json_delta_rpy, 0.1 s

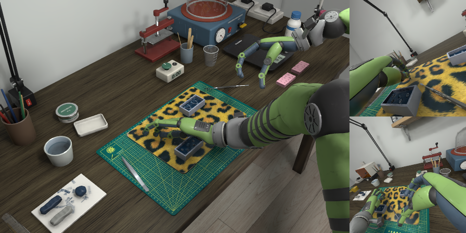R 628 -281 893, 1 77 -64, 100 -1 0, 59, tips 15 4 146, 23 78 144, 6 78 144. L 707 -37 749, 50 26 -82, -73 -38 -57, 14, tips 24 -85 132, 23 -98 144, 5 -128 143. Camera 234 444 1475, 51 -53 -67, -73 -68 -1

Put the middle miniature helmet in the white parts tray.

{"left": {"position": {"x": -1.5, "y": -1.5, "z": -0.1}, "rotation": {"roll": -0.3, "pitch": 0.4, "yaw": 0.0}, "grip": 0.12}}
